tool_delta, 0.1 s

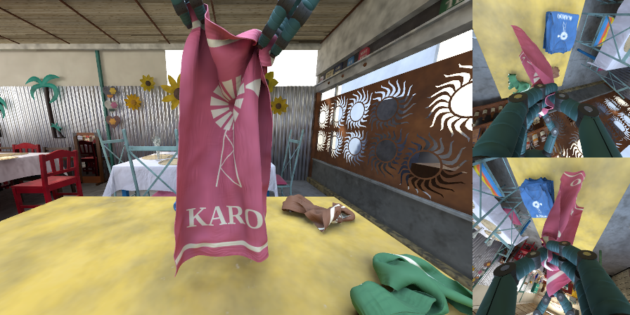R 54 -130 266, -54 76 36, -10 37 -92, 0, tips 0 -12 144, 12 1 144, -12 0 146. L -65 -172 268, 33 85 41, -7 -41 91, 0, tips 0 2 144, 12 2 145, -12 -4 147. Base. Head 0 10. Camera 1097, 0 17 98, 100 0 0

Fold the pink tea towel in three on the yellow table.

R502503516498487504500t500521489i500485491m500482490 L490506494500506502500t500478486i500516491m500521489 E500500
